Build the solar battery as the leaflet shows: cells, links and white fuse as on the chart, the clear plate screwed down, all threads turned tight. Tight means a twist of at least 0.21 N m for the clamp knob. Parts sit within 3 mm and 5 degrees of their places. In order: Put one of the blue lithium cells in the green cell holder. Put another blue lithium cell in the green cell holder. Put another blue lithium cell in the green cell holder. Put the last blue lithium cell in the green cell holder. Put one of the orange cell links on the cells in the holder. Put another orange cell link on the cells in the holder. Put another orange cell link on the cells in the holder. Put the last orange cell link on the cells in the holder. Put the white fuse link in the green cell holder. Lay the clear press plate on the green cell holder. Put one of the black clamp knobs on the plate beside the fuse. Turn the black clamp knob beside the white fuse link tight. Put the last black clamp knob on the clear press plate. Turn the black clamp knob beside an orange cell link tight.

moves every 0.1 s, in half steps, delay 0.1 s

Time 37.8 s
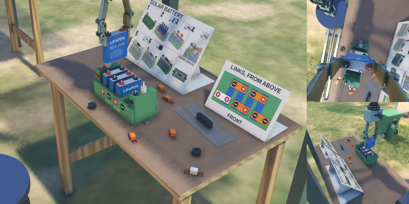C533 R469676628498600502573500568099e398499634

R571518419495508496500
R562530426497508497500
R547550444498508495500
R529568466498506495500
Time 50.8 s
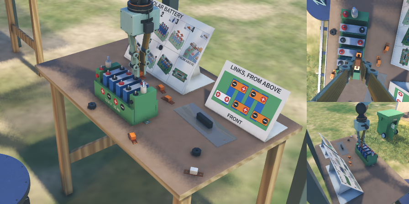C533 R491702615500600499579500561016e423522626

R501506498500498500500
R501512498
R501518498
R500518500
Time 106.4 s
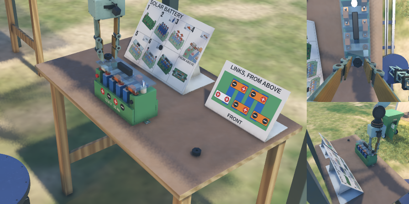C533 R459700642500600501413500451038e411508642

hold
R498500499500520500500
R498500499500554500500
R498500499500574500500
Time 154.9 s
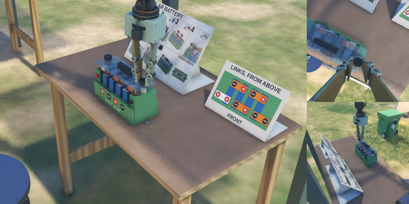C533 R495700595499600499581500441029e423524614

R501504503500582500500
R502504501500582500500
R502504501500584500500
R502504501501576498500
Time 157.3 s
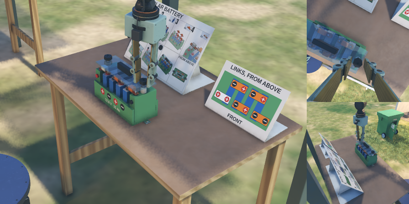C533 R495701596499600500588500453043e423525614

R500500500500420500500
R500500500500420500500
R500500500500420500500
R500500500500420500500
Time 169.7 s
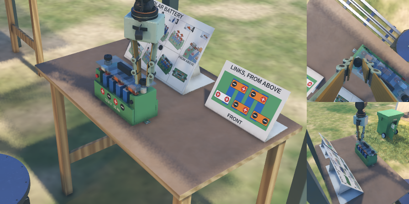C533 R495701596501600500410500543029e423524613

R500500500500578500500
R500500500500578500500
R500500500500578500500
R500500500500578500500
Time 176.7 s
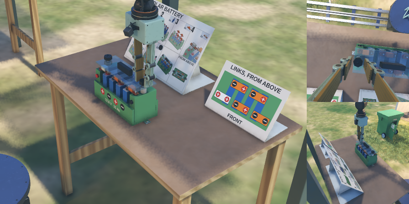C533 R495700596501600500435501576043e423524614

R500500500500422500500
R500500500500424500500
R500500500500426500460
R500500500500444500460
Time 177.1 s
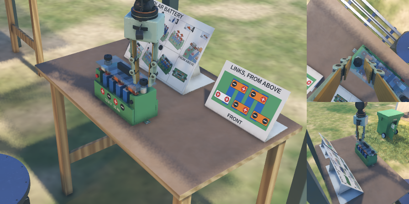C533 R495700596501600500404501527043e423524614

R500500500500466500460
R500500500500486500463
hold
R500500500500528500500
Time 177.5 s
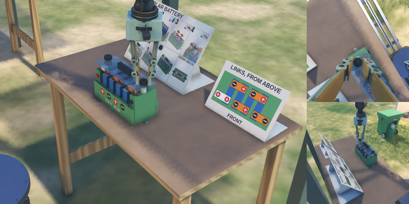C533 R495700596500600501400500504029e423524613

R500500500500560500500
R500500500500576500500
R500500500500578500500
R500498500500580500500
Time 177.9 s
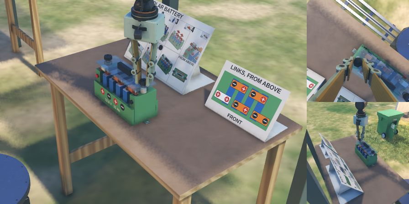C533 R495700596501600500412501547029e423524614

R500498500500580500500
R500498500500578500500
R500498500500578500500
R500498500500578500500
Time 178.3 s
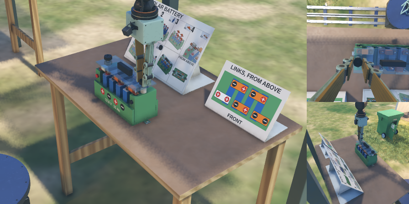C533 R495700596501600500454501589029e423524614

R500498500500578500500
R500498500500578500500
R500498500500578500500
R500498500500578500500
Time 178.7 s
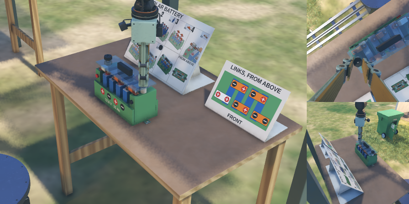C533 R495700596500600499513501599029e423524614

R500498500500578500500
R500498500500578500500
R500498500500578500500
R500498500500580500500
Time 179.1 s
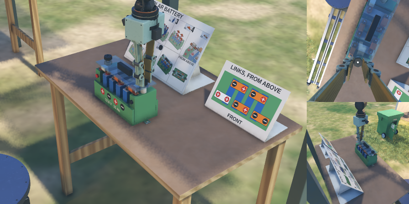C533 R495700595500600499567501575029e423524614

R500498500500580500500
R500498500500578500500
R500498500500580500500
R500498500500582500500
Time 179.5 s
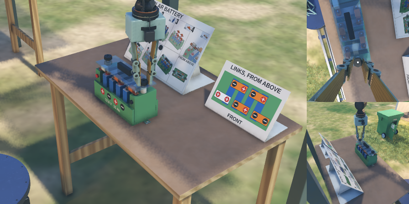C533 R495700595500600499597501523029e423525614

R500498500500582500500
R500498500500582500500
R500498500500582500500
R500498500500580500500
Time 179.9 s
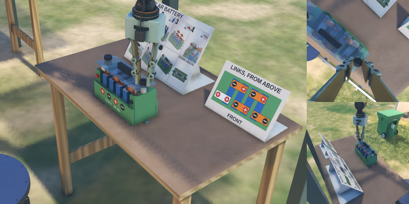C533 R495700595499600500592501461029e423525614

R500498500500582500500
R500498500500582500500
R500498500500580500500
R500498500500580500500
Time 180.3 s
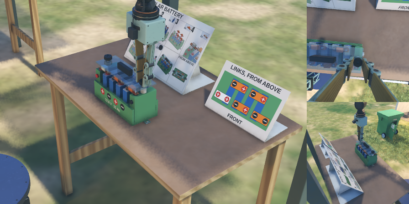C533 R495701595499600500552501414029e423525614

R500498500500582500500
R500498500500574500500
R500498500500544500500
hold
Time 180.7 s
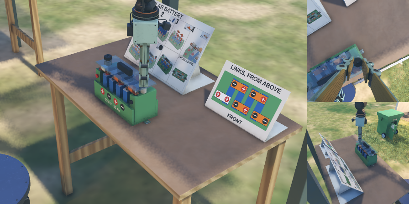C533 R495701595499600500498500400029e423525613

hold
R500498500500500500514
hold
hold
R500498500
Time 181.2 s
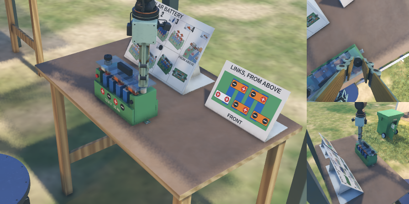C533 R495701595499600500495500400031e423525613

hold
R500500500500478500500
R500500500500444500500
R500500500500424500500
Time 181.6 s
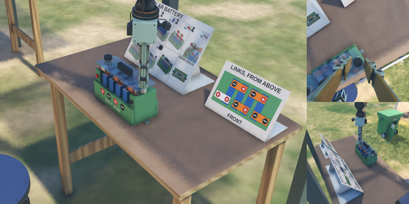C533 R495700595499600500502500400043e423525613

R500500500500420500500
R500500500500420500500
R500500500500420500500
R500500500500420500500
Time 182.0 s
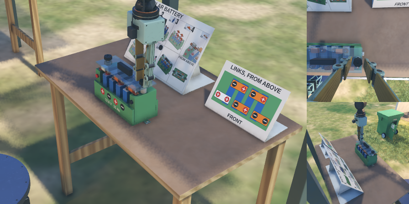C533 R495700595499600500558500418043e423525614

R500500500500420500500
R500500500500420500500
R500500500500420500500
R500500500500420500500
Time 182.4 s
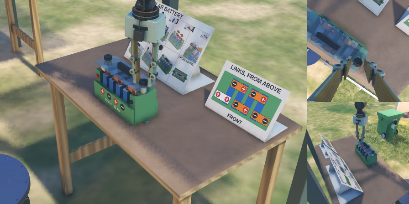C533 R495700595499600500594500467043e423525614

R500500500500420500500
R500500500500420500500
R500500500500420500500
R500500500500420500500
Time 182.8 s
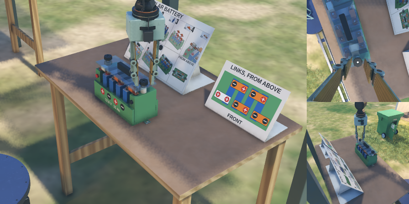C533 R495700596500600499596500528043e423524614

R500500500500420500500
R500500500500420500500
R500500500500420500500
R500500500500422500500
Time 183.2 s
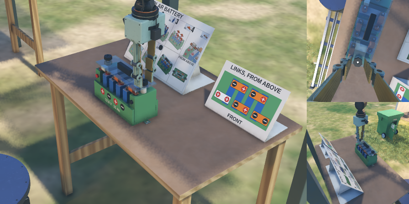C533 R495700596500600499562500579043e423524614

R500500500500424500500
R500500500500424500500
R500500500500422500500
R500500500500422500500
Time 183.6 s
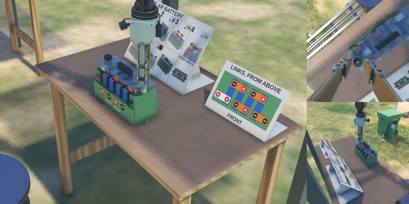C533 R495700596500600500506500600043e423524614

R500500500500424500500
R500500500500424500500
R500500500501422498500
R500500500501424498500
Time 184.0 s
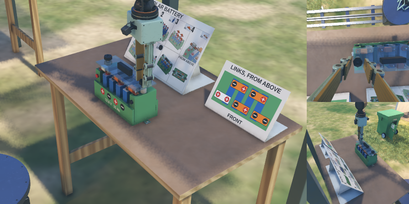C533 R495700596500600500449500586043e423524614

R501498498500424500500
R500500500498422499500
R500500500500422500500
R500500500500430500460
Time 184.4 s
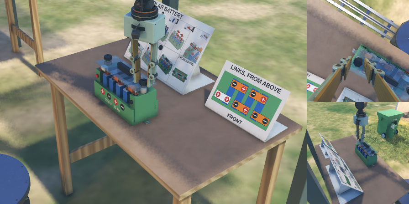C533 R495700595501600500410501543043e422524613

R501500498500452500460
R500500500500474500460
R500500500500490500460
R500500500500506500500
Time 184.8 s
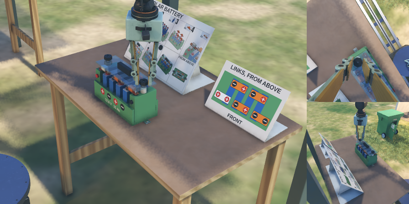C533 R495700595500600501400500505030e423524613

R500500500500538500500
R500500500500566500500
R500500500500578500500
R500500500500580500500
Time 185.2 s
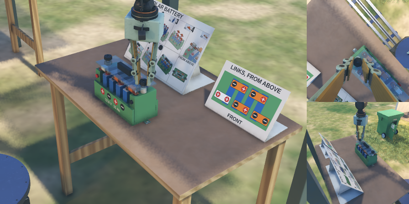C533 R495700595501600501405500531029e423524613

R500500500500580500500
R500500500500580500500
R500500500500578500500
R500500500500578500500
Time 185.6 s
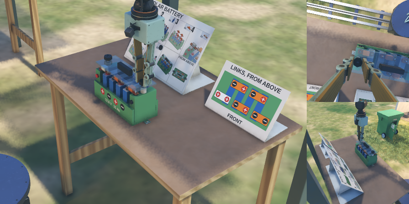C533 R495700595501600500440500580029e422524614

R500500500500580500500
R500500500500580500500
R500500500500580500500
R500500500500580500500
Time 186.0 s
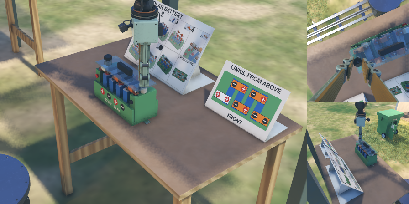C533 R495700596501600500496500600029e423524614

R500500500500580500500
R500500500500578500500
R500500500500578500500
R500500500500580500500
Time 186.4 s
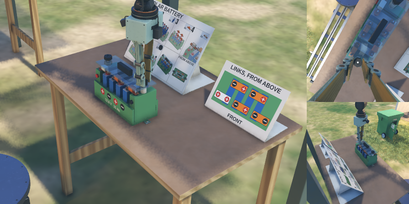C533 R495700596500600499554501584029e423524614

R500500500500580500500
R500500500500580500500
R500500500500578500500
R500500500500578500500
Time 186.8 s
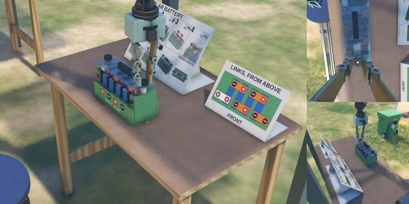C533 R495700596500600499593501537029e423524614

R500500500500578500500
R500500500500580500500
R500498500500582500500
R500498500500582500500
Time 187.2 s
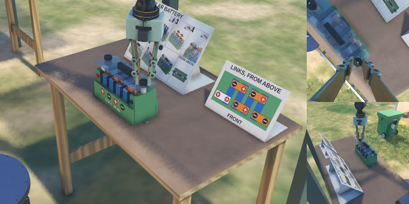C533 R495700596499600499598501478029e423525614

R500498500500578500500
R500498500501572498500
R500498500501564498500
R500498500500558500500
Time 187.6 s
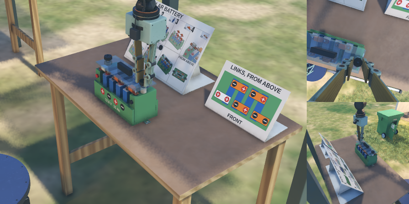C533 R495700596499600500568501427029e423525614

R500498500500550500500
R500498500500540500500
R500498500500534500500
R500498500500528500500
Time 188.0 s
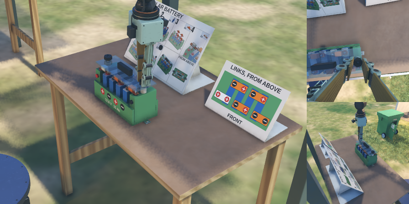C533 R495700596499600500537501407029e423525614

R500498500500520500500
hold
hold
R500498500500518500500
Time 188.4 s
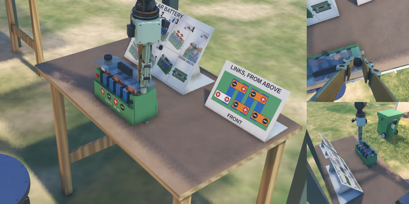C533 R495700596499600500524501403029e423525614

R500498500500528500500
R500498500500522500500
hold
hold
